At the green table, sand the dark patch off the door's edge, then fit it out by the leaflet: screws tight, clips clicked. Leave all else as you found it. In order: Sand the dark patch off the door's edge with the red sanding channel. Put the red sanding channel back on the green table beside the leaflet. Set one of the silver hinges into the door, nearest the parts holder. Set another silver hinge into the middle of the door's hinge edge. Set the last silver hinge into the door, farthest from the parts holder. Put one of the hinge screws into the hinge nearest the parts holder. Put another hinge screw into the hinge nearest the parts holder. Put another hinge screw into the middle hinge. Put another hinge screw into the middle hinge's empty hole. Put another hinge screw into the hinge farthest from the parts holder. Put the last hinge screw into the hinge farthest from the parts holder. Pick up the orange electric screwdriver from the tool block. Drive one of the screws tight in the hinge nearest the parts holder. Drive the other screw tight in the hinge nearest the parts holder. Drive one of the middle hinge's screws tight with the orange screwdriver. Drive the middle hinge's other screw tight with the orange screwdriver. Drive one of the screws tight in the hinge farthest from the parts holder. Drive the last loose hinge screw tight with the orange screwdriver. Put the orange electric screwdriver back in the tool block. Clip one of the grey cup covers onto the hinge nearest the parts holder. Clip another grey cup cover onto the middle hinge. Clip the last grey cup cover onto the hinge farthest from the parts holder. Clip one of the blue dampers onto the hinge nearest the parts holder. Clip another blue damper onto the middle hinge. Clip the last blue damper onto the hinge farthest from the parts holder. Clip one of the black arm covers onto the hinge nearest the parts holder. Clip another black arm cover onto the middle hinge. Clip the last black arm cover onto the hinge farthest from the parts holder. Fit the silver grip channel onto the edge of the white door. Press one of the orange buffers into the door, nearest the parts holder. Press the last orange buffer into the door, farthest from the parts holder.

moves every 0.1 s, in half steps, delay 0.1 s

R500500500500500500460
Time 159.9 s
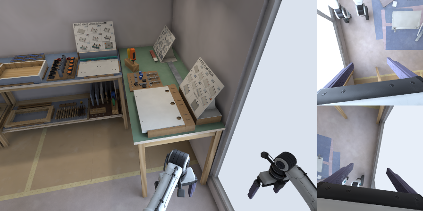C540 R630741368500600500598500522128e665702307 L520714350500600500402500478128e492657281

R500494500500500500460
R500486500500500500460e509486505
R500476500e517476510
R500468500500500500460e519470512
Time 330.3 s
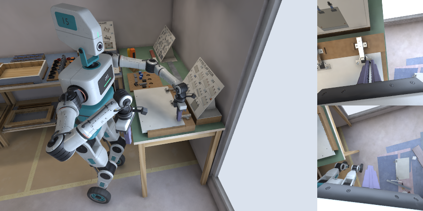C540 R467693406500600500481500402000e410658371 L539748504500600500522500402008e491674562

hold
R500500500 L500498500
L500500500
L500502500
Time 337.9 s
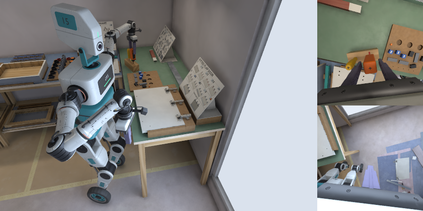C540 R467693406500600500481500402000e410658371 L440722708499600499556500417064e407657642

L500556500
L500538500
L500520500
hold
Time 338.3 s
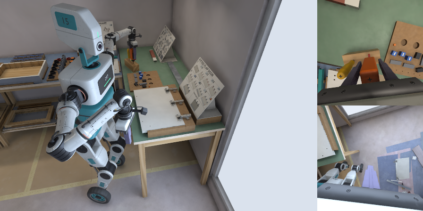C540 R467693406500600500481500402000e410658371 L440731708499600499556500417064e406660642

hold
L500498500500500500460
L500500500500500500460
L500500500500500500460
L500500500500500500460
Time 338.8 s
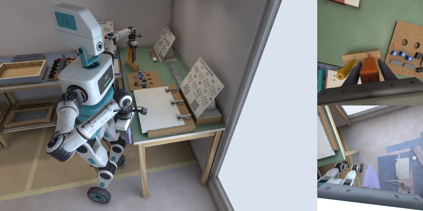C540 R467693406500600500481500402000e410658371 L440731708499600499556500417041e406660642

L500500500500500500460
hold
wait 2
L500478500e496502498
L500454500
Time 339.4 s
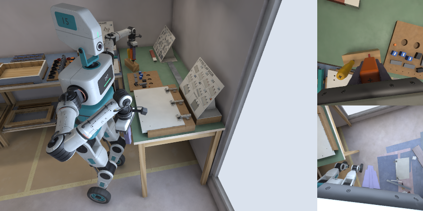C540 R467692407500600500481500402000e410658371 L440729708499600499556500417042e406660642

L500434500
L502424498
L507428487
L513438472
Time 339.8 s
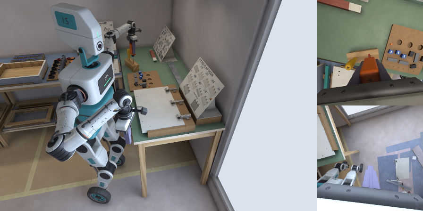C540 R467693406500600500481500402000e410658371 L440714707499600500556500417042e406655641

L524458445500504498500
L536480418500506498500
L540490403500508500500
L544490401498508500500e465502490
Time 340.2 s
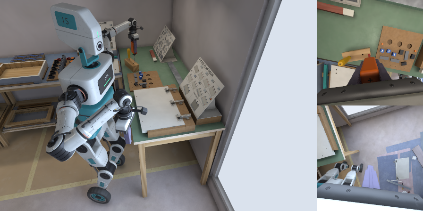C540 R467692406500600500481500402000e410658371 L447708691499600501553502415042e394652639

L544490401496506498500e475506493
L544490401498506498500e485498496
L544490401498508498500e489480493
L542490401498510500500e500480496
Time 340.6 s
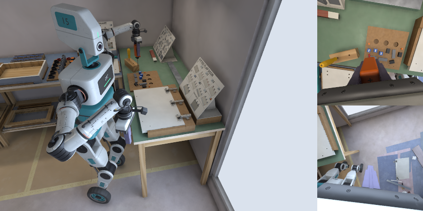C540 R467692407500600500481500402000e410659371 L457706669499600501548501412042e390651637

L542490401498510500500
L542492399498508498500
L542494399496508498500
L542494401498510500500
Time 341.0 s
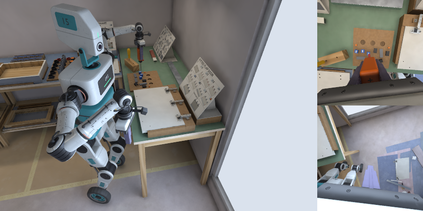C540 R467692406500600500481500402000e410659371 L465705647500600501542501409042e392649638

L546494403498512500500e542510514
L550496406498512500500e556516516
L561496413498510498500e576520516
L570498418498508500500e592526514
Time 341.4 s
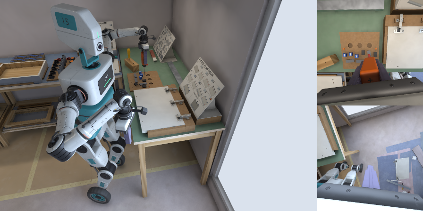C540 R467692406500600500481500402000e410659371 L477704627500600501534501406042e405652641

L577498427498508500500e606536509
L584500437500508500500
L591500444500508498500
L593502448500508498500
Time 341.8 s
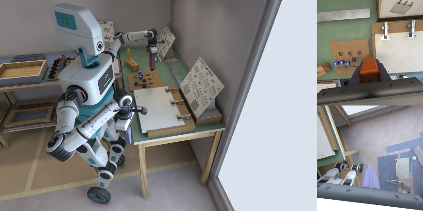C540 R467693406500600500481500402000e410658371 L495704612499600500528500404042e431661640

L593502452500508498500
L592504454500506498500
L578518460500504498500
L559534470500504498500
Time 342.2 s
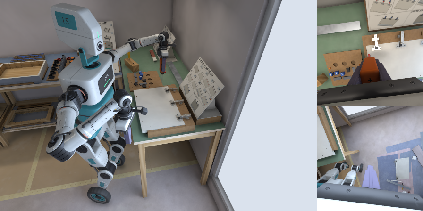C540 R467693406500600500481500402000e410658371 L516707601499600500523500403042e453668632

L535538484500504498500
L512534495
L502518500
hold
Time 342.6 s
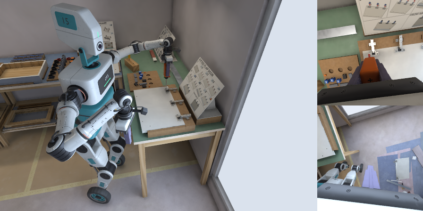C540 R467693406500600500481500402000e410658371 L519713599500600500522500402042e455671630

hold
L498498500
R500500500
L498504500
L496510498
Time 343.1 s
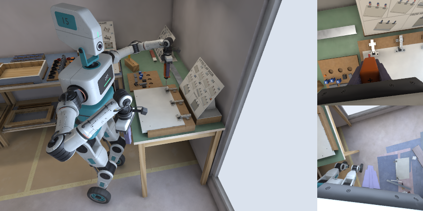C540 R467693406500600500481500402000e410658371 L519714599500600500522500402042e455671630

L498510498
L500508500
L500508500
L498508500502500500500
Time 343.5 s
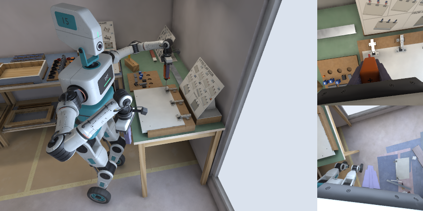C540 R467693406500600500481500402000e410658371 L519716599500600500522500402042e454671630

L500512500
L500514502
L500516502
L500518502
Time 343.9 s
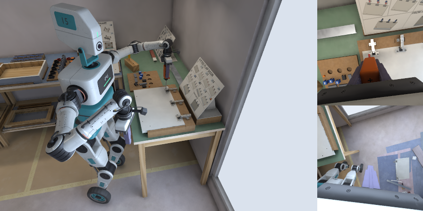C540 R467693406500600500481500402000e410658371 L519716599500600500522500402042e454671630

hold
hold
L500518500
hold
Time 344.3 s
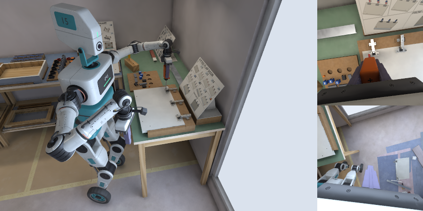C540 R467693406500600500481500402000e410658371 L519716599500600500522500402042e454671630

L500518502
hold
hold
L500518500
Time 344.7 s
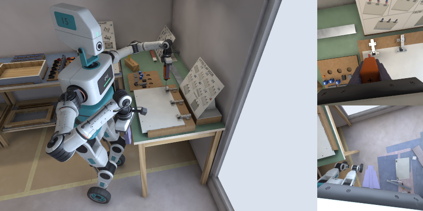C540 R467693406500600500481500402000e410658371 L519717599500600500522500402042e454671630

hold
hold
hold
L500516500
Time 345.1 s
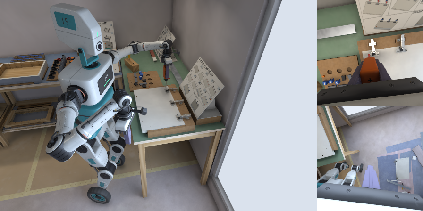C540 R467693406500600500481500402000e410658371 L519717599500600500522500402042e454671631

L500516502
hold
hold
hold
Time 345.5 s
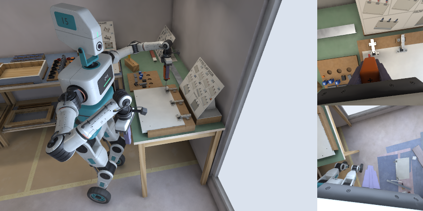C540 R467693406500600500481500402000e410658371 L519718599500600500522500402042e454672631

hold
hold
hold
hold
hold
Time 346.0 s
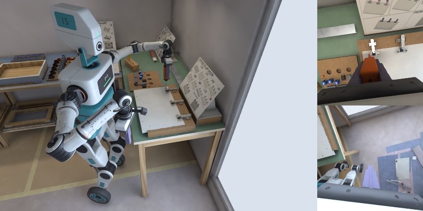C540 R467693406500600500481500402000e410658371 L519718599500600500523500403042e454672631

hold
hold
hold
hold
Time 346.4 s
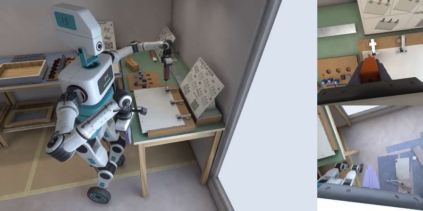C540 R467693406500600500481500402000e410658371 L519718599500600500524500403042e454672631

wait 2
L500506500500502500500
L500500500500498500500
L500498500
L500494500
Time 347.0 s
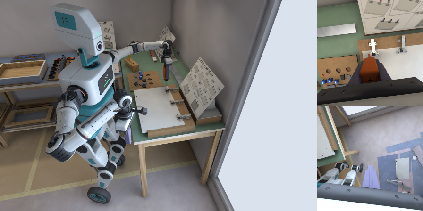C540 R467693406500600500481500402000e410658371 L519718599500600500525500403042e454672631

L500490500
L500486500
hold
hold
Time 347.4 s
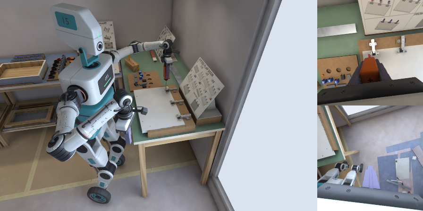C540 R467692406500600500481500402000e410658371 L519716599500600500525500403042e454671631

hold
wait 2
L498498498
hold
hold
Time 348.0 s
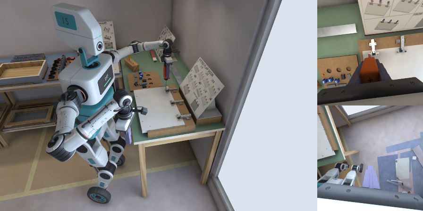C540 R467693406500600500481500402000e410658371 L519716599500600500525500403042e454671631

hold
L501482494
L504470483
L508476461500502500500
